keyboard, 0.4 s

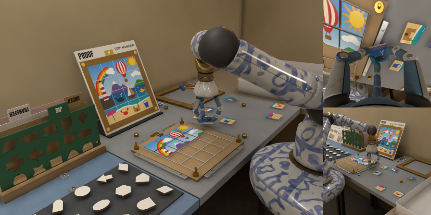R 144 450 996, 0 100 1, 78 0 63, 45, tips 0 -29 147, 27 16 147, -27 16 147. Base. Camera 1321, -2 37 93, 100 6 0

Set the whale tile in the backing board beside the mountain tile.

> a48 s98 e22 x15
